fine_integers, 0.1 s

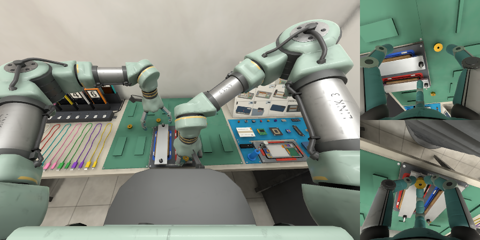R 315 -25 57, 0 1 -100, 15 99 1, 19, tips 0 -17 146, 16 9 146, -15 9 145. L 503 117 78, 0 0 -100, 94 35 0, 120, tips 0 67 147, 59 -34 147, -59 -34 147. Base. Head 0 48. Camera 105 0 521, 67 0 -75, 0 -100 0
31539,-2516,5724,2373,31322,104,1930,0,-1745,14550,1557,893,14579,-1519,881,14545,50313,11731,7812,17908,25760,-39,11963,0,6720,14673,5902,-3410,14702,-5892,-3410,14698,0,0,0,-6,8371

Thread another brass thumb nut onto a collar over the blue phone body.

31562,-2483,5677,2378,31317,87,467,0,-652,14056,31,7,13769,-146,177,13847,50743,18520,8460,13700,28220,-42,10405,0,6276,14673,4936,-2851,14703,-4917,-2846,14695,5,7,-1,-1,8369
